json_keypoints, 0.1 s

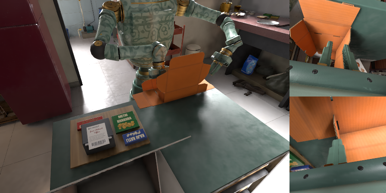R 474 -109 898, 31 -1 -95, 1 100 0, 0. L 471 235 920, 5 -65 -76, 100 -1 8, 25. Base. Camera 1114 -473 1412, -73 30 -61, 39 92 -2
{"right": {"points": [437.7, -108.1, 1011.7, 474.4, -119.0, 897.6, 474.6, -99.0, 897.5]}, "left": {"points": [465.1, 312.1, 1011.3, 493.5, 234.4, 921.6, 449.0, 235.0, 918.0]}, "base": [0.0, 0.0, 0.000]}

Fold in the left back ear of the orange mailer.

{"right": {"points": [439.5, -108.6, 1006.3, 476.3, -119.8, 892.1, 476.5, -99.6, 892.0]}, "left": {"points": [490.7, 310.8, 997.7, 503.7, 231.7, 907.8, 483.8, 232.1, 906.8]}, "base": [0.1, 0.0, 0.000]}
